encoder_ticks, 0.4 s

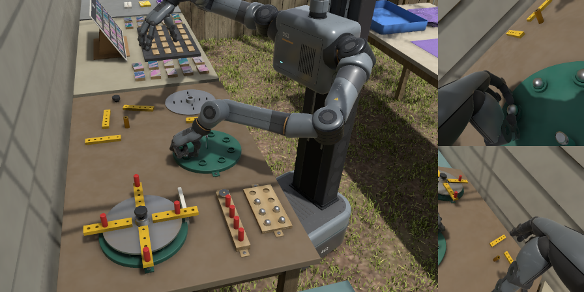R joints 59 86 -28 122 81 -87 50, 548 -264 339, 0 0 -100, 100 0 0, 96, tips 17 -13 122, 29 106 123, 6 107 125, -18 107 121. L joints 56 37 -65 95 45 -57 37, 622 -12 20, -1 0 -100, -82 57 1, 8, tips 16 -29 108, 25 -61 109, 6 -45 63, -13 -42 57. Torso joints 566. Base. Camera 1183 962 871, -48 -66 -58, -81 59 0
2715,3031,1733,3437,2968,1063,2623,96,17,-13,122,29,106,123,6,107,125,-18,107,121,2685,2473,1311,3133,2562,1403,2469,8,16,-29,108,25,-61,109,6,-45,63,-13,-42,57,566,0,0,2048

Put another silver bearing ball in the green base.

2715,3032,1733,3437,2968,1063,2623,96,17,-13,122,29,106,124,6,107,125,-18,107,121,2689,2475,1314,3137,2567,1397,2469,14,16,-25,108,25,-65,109,6,-45,63,-13,-41,57,566,0,0,2048
